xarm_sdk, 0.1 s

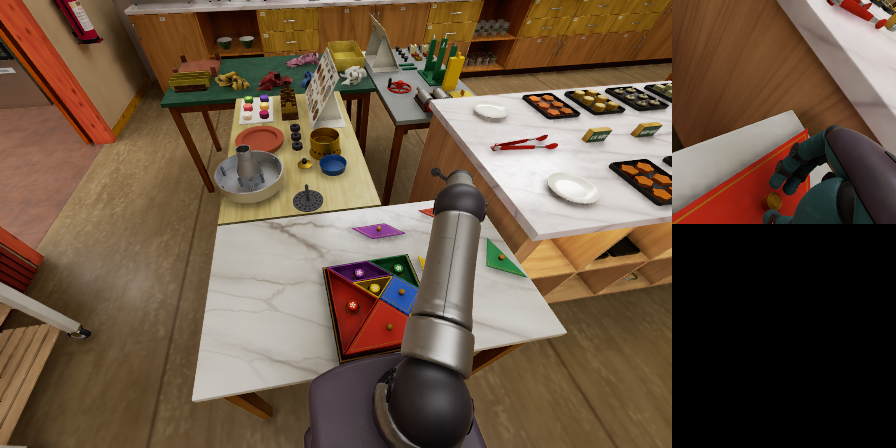R 682 -438 39, 0 0 -100, 50 -87 0, 19, tips 15 29 124, 23 62 125, 6 65 125, -10 41 66, -21 39 60. Base. Camera 20 140 825, 64 -10 -76, -16 -99 0
arm.set_servo_cartesian([682.1, -438.0, 38.7, -180.0, 0.1, 30.1])
arm.set_gripper_position(171)
arm.move_thumb(15.2, 29.1, 124.3)
arm.move_index(23.5, 62.0, 125.1)
arm.move_middle(6.3, 64.8, 125.0)
arm.move_ring(-9.8, 40.6, 66.1)
arm.move_little(-20.9, 39.4, 59.7)
base.move(0.0, 0.0, 0.0)

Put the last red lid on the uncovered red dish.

arm.set_servo_cartesian([682.3, -437.5, 29.5, -180.1, 0.1, 30.1])
arm.set_gripper_position(103)
arm.move_thumb(15.2, 33.1, 124.3)
arm.move_index(23.5, 58.2, 124.8)
arm.move_middle(6.3, 59.8, 125.0)
arm.move_little(-21.5, 39.5, 59.0)
base.move(-0.1, 0.2, 0.0)
